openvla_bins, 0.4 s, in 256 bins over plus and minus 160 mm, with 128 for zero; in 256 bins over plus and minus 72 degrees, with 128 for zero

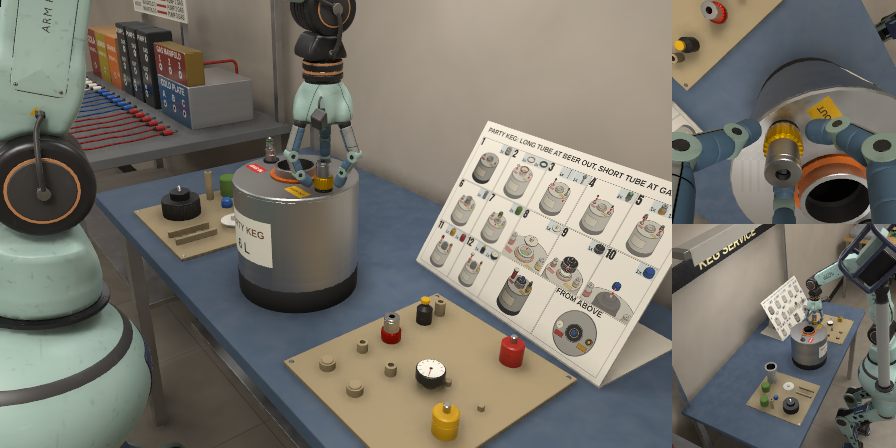R -20 -78 920, 0 90 44, -85 -24 48, 40, tips 0 -28 147, 24 13 146, -24 14 146. Base. Camera 556, 1 -90 -43

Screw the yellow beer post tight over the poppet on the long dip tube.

128 128 128 128 128 128 54 128 133 128 125 127 128 132 127 128 128 128 128
